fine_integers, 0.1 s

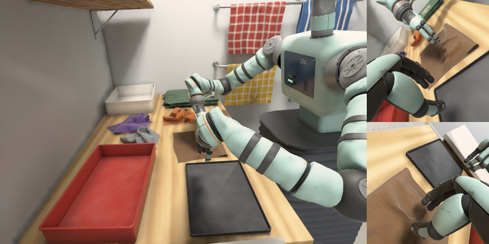R 438 -54 844, 0 0 -100, -6 100 0, 32, tips 12 17 104, 18 61 105, 3 62 105. L 466 164 881, 2 -16 -99, -15 98 -16, 32, tips 13 -18 104, 18 -62 106, 4 -62 105. Base. Camera 551 714 1258, -4 -90 -43, -100 7 -5
43773,-5368,84411,-939,31397,-14,3206,1249,1683,10435,1787,6146,10539,327,6152,10544,46584,16405,88101,-2361,31150,-2459,3154,1275,-1767,10428,1760,-6186,10560,370,-6176,10522,0,0,0

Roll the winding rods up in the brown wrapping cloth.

45572,-6793,84727,-932,31398,-8,3186,1250,1723,10457,1758,6139,10560,314,6149,10555,47828,14022,87738,-2078,31189,-1973,3294,1279,-1611,10412,1762,-6183,10600,421,-6210,10522,-8,8,0
